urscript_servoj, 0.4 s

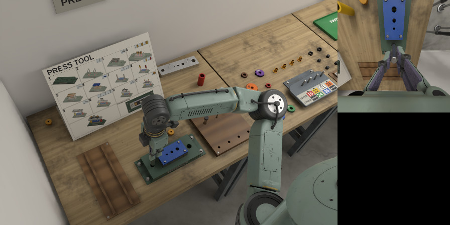R joints 53 114 -71 114 120 -97 -15, 618 73 990, 0 0 -100, -99 15 0, 14. Torso joints 604. Base. Camera 250 397 1931, 40 -41 -82, -65 -76 6
servoj([0.9281, 1.9835, -1.2351, 1.9868, 2.0871, -1.6861, -0.2573])
rq_move(225)
set_torso([0.604])
set_base([0.000, 0.000, 0.0000])

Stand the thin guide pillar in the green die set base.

servoj([0.9292, 1.9725, -1.2440, 1.9946, 2.0754, -1.6781, -0.2561])
rq_move(255)
set_base([0.000, 0.000, 0.0001])
